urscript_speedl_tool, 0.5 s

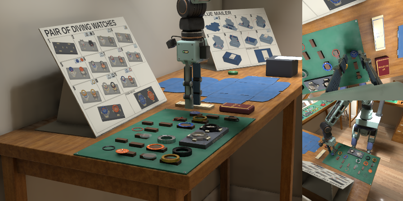R 119 349 1486, 1 100 0, 47 0 88, 42. Base. Camera 399, 0 23 97, 100 2 0

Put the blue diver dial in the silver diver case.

speedl(in_tool([0.008, 0.010, 0.014, 0.01, -0.01, 0.00]), a=5)
rq_move(177)
set_base([0.000, 0.000, 0.000])
